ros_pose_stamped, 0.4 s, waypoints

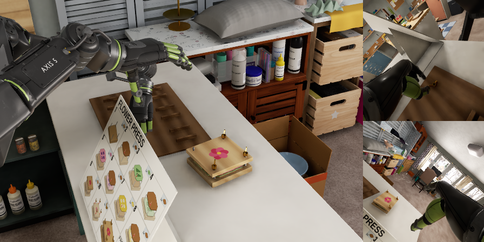R 451 -118 417, 36 21 -91, 78 46 42, 96, tips 15 -12 123, 21 106 124, 4 107 125, -13 107 122, -28 105 102. L 384 205 56, -3 -10 -99, 22 97 -11, 11, tips 15 -29 124, 15 -65 126, 6 -44 74, -10 -40 66, -21 -39 60. Base. Camera 410 -984 870, 8 84 -54, 99 -12 -4
right_pose: {position: {x: 0.4511, y: -0.1175, z: 0.4168}, orientation: {x: 0.484, y: 0.848, z: 0.187, w: 0.107}}
right_gripper: {position: 0.0960}
right_thumb: {thumb_x: 0.0151, thumb_y: -0.0124, thumb_z: 0.1228}
right_index: {index_x: 0.0212, index_y: 0.1059, index_z: 0.1241}
right_middle: {middle_x: 0.0041, middle_y: 0.1066, middle_z: 0.1252}
right_ring: {ring_x: -0.0127, ring_y: 0.1067, ring_z: 0.1217}
right_little: {little_x: -0.0280, little_y: 0.1047, little_z: 0.1019}
left_pose: {position: {x: 0.3838, y: 0.2053, z: 0.0558}, orientation: {x: -0.111, y: -0.992, z: 0.053, w: 0.009}}
left_gripper: {position: 0.0106}
left_thumb: {thumb_x: 0.0151, thumb_y: -0.0288, thumb_z: 0.1243}
left_index: {index_x: 0.0154, index_y: -0.0652, index_z: 0.1258}
left_middle: {middle_x: 0.0064, middle_y: -0.0436, middle_z: 0.0742}
left_ring: {ring_x: -0.0097, ring_y: -0.0399, ring_z: 0.0659}
left_little: {little_x: -0.0210, little_y: -0.0388, little_z: 0.0598}
base: {forward: 0.0000, left: 0.0000, turn_left: 0.000}

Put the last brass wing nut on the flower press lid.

right_pose: {position: {x: 0.4509, y: -0.1177, z: 0.4171}, orientation: {x: 0.484, y: 0.848, z: 0.188, w: 0.107}}
right_thumb: {thumb_x: 0.0143, thumb_y: -0.0122, thumb_z: 0.1233}
right_index: {index_x: 0.0212, index_y: 0.1060, index_z: 0.1244}
right_middle: {middle_x: 0.0041, middle_y: 0.1064, middle_z: 0.1252}
right_ring: {ring_x: -0.0130, ring_y: 0.1066, ring_z: 0.1218}
right_little: {little_x: -0.0287, little_y: 0.1051, little_z: 0.1019}
left_pose: {position: {x: 0.3841, y: 0.2067, z: 0.0470}, orientation: {x: -0.111, y: -0.992, z: 0.053, w: 0.008}}
left_gripper: {position: 0.0048}
left_thumb: {thumb_x: 0.0151, thumb_y: -0.0328, thumb_z: 0.1233}
left_index: {index_x: 0.0154, index_y: -0.0592, index_z: 0.1238}
left_middle: {middle_x: 0.0063, middle_y: -0.0436, middle_z: 0.0737}
left_ring: {ring_x: -0.0098, ring_y: -0.0399, ring_z: 0.0658}
left_little: {little_x: -0.0207, little_y: -0.0387, little_z: 0.0599}
base: {forward: 0.0000, left: -0.0001, turn_left: 0.000}
